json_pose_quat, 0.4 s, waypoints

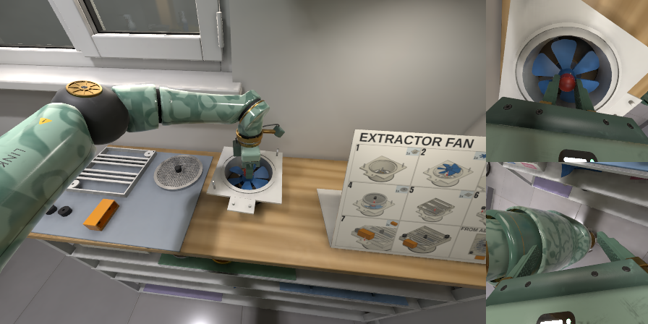R 140 -221 609, 20 52 -83, 61 -73 -31, 110. L 575 43 869, 1 0 -100, -98 -20 -1, 28. Base. Head 7 44. Camera 187 10 1285, 71 9 -70, 13 -99 0
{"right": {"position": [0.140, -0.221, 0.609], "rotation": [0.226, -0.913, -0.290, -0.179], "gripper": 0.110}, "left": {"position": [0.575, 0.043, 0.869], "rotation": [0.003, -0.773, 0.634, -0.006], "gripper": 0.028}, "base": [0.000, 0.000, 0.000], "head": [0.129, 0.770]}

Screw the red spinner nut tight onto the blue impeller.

{"left": {"position": [0.575, 0.044, 0.868], "rotation": [0.008, -0.446, 0.895, -0.001], "gripper": 0.000}, "head": [0.128, 0.771]}
